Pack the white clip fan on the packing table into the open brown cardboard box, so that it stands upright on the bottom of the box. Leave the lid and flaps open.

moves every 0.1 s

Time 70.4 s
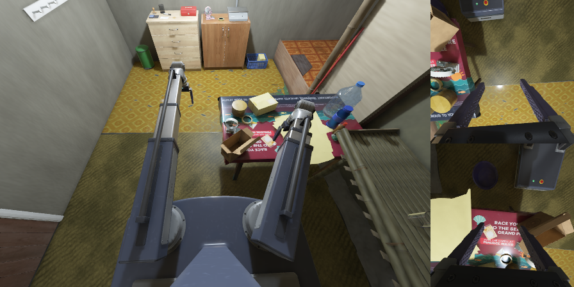C558 R593674359500600500400500497080e582611336 L448674434500600500400500497080e448611409

R500499500500500500488 L500499499
R495499505500497500500
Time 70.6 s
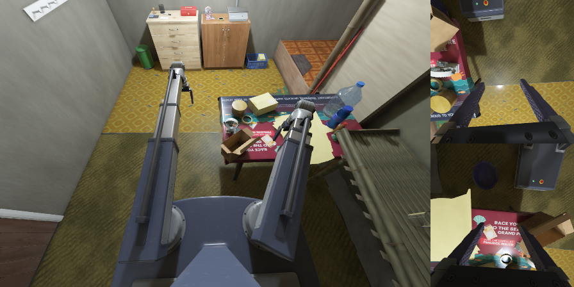C558 R593674359500600500400500497080e582611336 L448674434500600500400500497080e448611409

R489499513500493500500
R480499526500488500500
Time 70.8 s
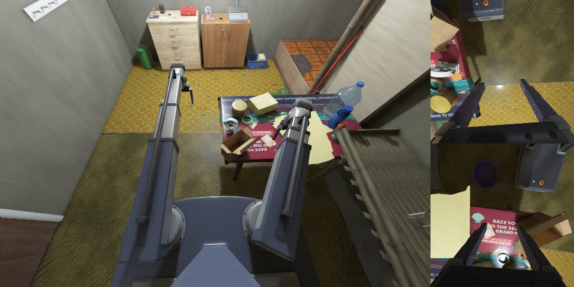C558 R590674362500600500400500491068e580611339 L448674434500600500400500497080e448611409

R472499537500483500500 L499499500
R466499543500480500500
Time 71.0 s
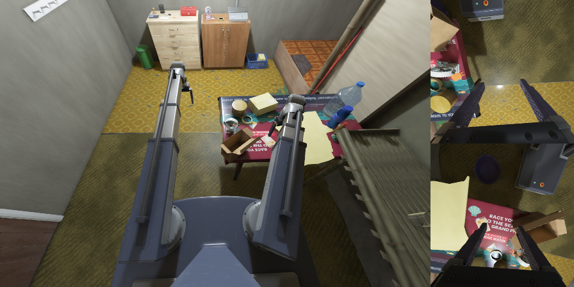C558 R584674370500600500402500478068e577611345 L448674434500600500400500497080e448611409

R464499545500478500500
R465499545501478500500
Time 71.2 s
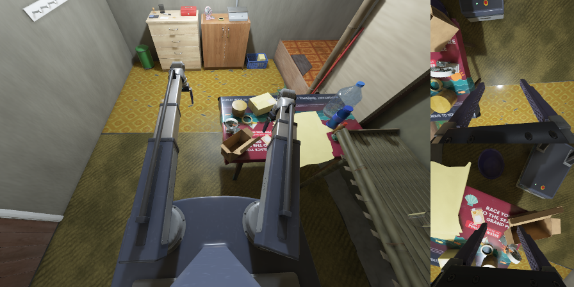C558 R577674379501600499407500464068e571611353 L448674434500600500400500497080e448611409

R465499545501479501500
R465499545500479501500
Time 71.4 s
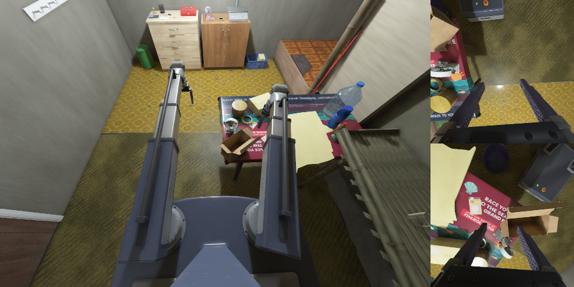C558 R571674388500600500413500451068e566611362 L448674434500600500400500497080e448611409

R465499545500479500500
R465499545500479500500
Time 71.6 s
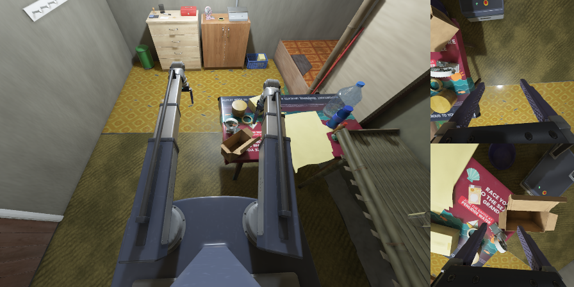C558 R564674397501600500421500439068e561611371 L448674434500600500400500497080e448611409

R465499544501479501500
R465499544501478501500
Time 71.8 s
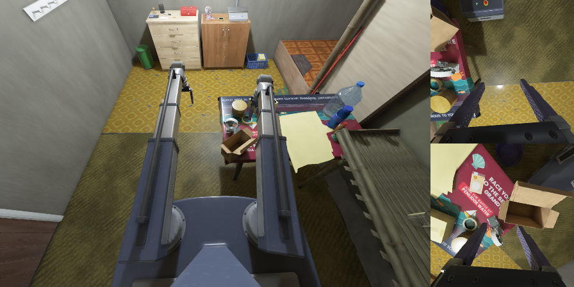C558 R557674406500600500431500428068e555611380 L448674434500600500400500497080e448611409

R466499545501478500500
R465499545500479500500
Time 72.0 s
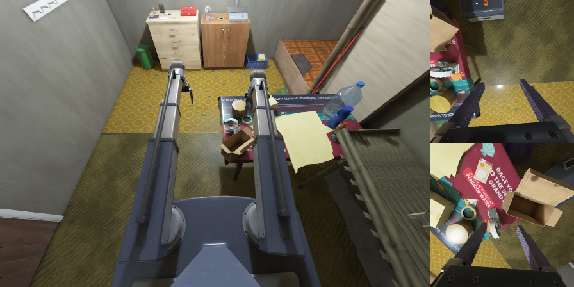C558 R550674416500600500443500418068e550611388 L448674434500600500400500497080e448611409

R465499545500479500500
R466499543500479501500
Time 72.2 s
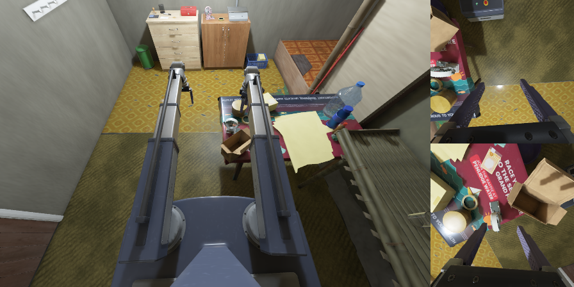C558 R543674425500600500455500411068e544611397 L448674434500600500400500497080e448611409

R469499541501480501500
R474499533501484500500
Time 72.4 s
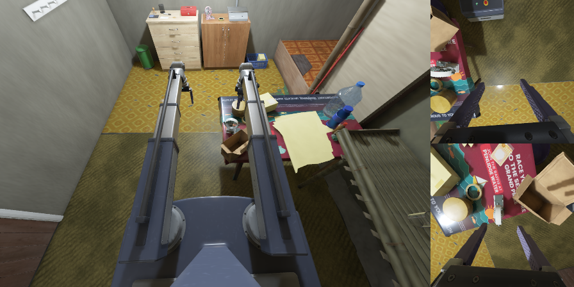C558 R537674433500600500467500405068e539611406 L448674434500600500400500497080e449611409

R480499525501488500500
R487498515500492500500
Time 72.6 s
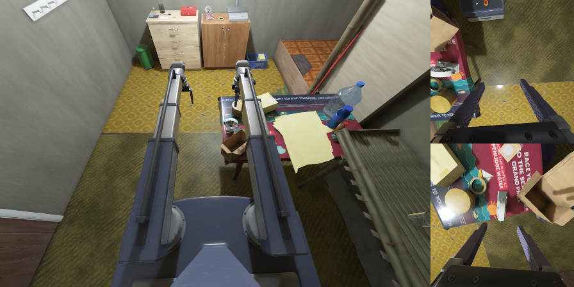C558 R534674437500600500475500403068e535611411 L448674434500600500400500497080e449611409

R493498508
hold
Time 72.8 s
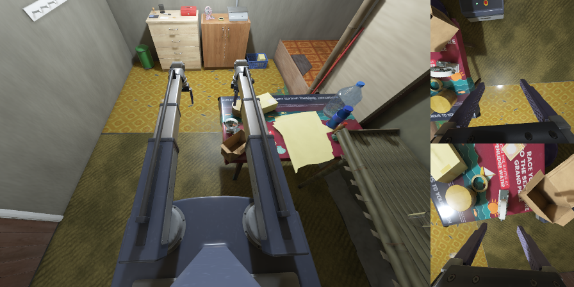C558 R532674439500600500477500403068e533611413 L448674434500600500400500497080e449611409

hold
hold
R500499499 L500499499
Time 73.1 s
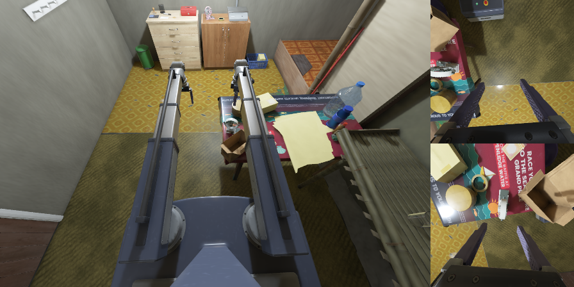C558 R532674439500600500477500403068e533611414 L448674434500600500400500497080e448611409

R500502499e500504500 L500502499e500504500
R500509499e500510500 L500509499e500510500
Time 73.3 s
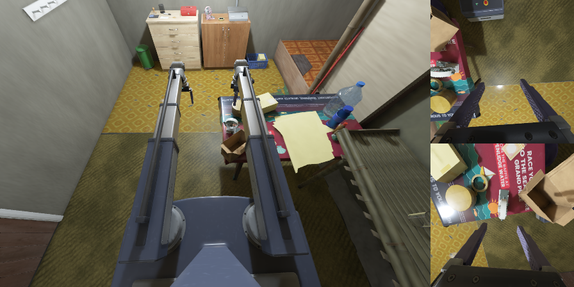C558 R532674439500600500477500403068e533610414 L448674434500600500400500497080e449610409

R500516499e500518500 L500516499e500518500
R500523500e500522500 L500523499e500522500
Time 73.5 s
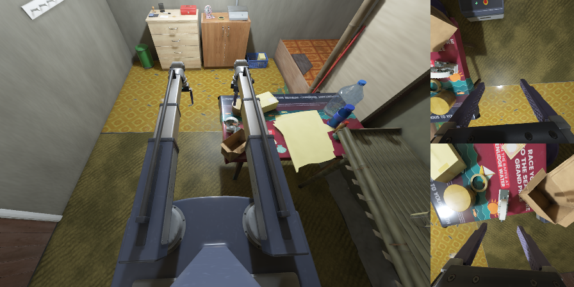C558 R532674439500600500477500403068e533610413 L448674434500600500400500497080e448610409

R500528500e500524500 L500528500e500524500
R500530499e500524500 L500530499e500524500
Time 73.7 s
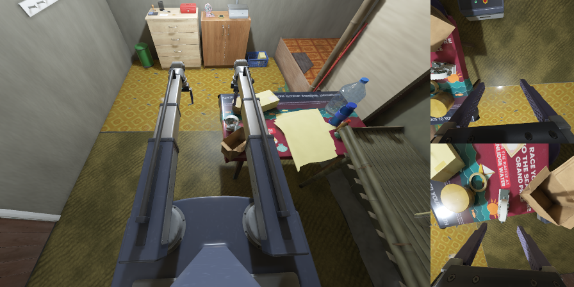C558 R532674439500600500476500403068e533610414 L448674434500600500400500497080e448610409

R500530499e500524499 L500530499e500524500
R500530499e500524500 L501530499e500524500
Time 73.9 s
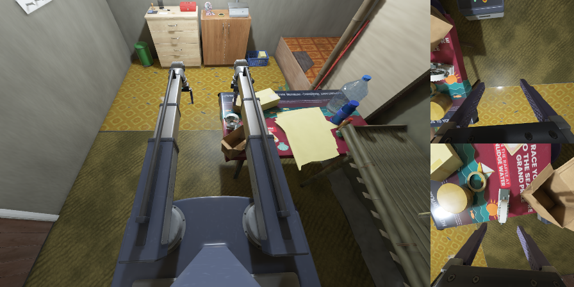C558 R532674439500600500476500403068e533610414 L448674434500600500400500497080e448610409

R500530499e500524500 L501530499e500524500
R500530499e500524499 L500530499e500524500
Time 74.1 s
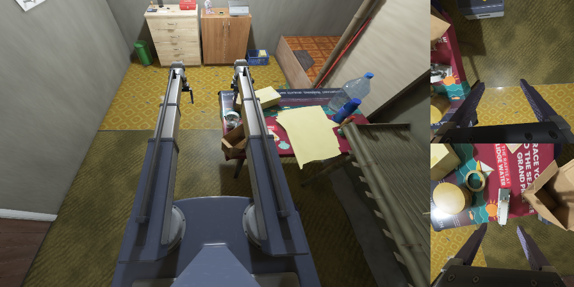C558 R532674439500600500476500403068e533610414 L448674434500600500400500497080e449610409

R500530499e500524500 L500530499e500524500
R500530499e500524500 L500530499e500524500
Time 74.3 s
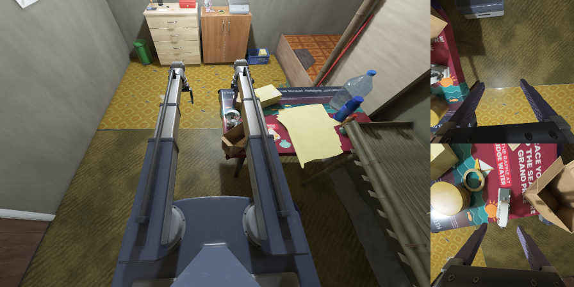C558 R532674439500600500476500403068e533610414 L448674434500600500400500497080e449610409

R500529499e500524500 L500529499e500524500
R500529499e500524500 L500529499e500524500
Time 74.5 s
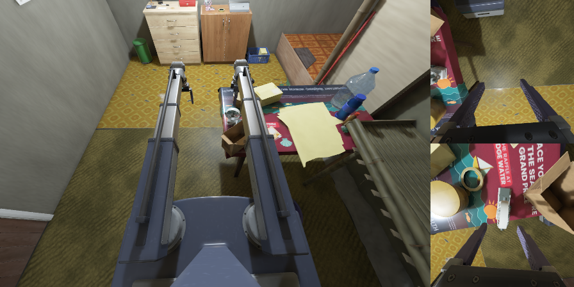C558 R532674439500600500476500403068e533610414 L448674434500600500400500497080e449610409

R500529499e500524500 L500529499e500524500
R500525499e500524500 L500525500e500524500
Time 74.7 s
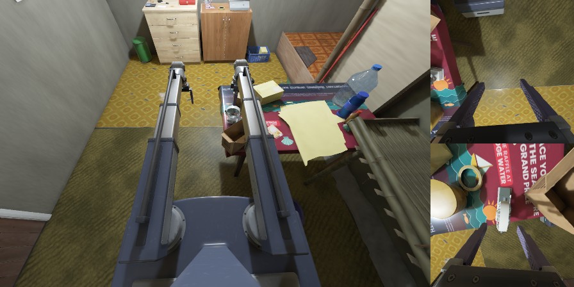C558 R532674439500600500476500403068e533610414 L448674434500600500400500497080e449610409

R500519499e500520500 L500519500e500520500
R500510499e500511500 L500510499e500511500
